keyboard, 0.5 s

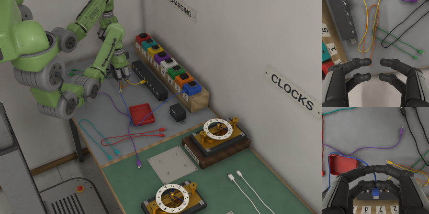R -198 1028 1316, 0 100 0, -49 0 87, 0, tips 18 -4 131, 18 5 131, -18 7 129, -18 -7 129. L -270 996 1602, 0 100 1, -95 1 -31, 16, tips 18 16 131, 18 -16 131, -18 -16 130, -18 16 131. Base. Camera 1966, 0 68 74, 100 1 0

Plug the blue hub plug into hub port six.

L> x1 B 8 3 0.0
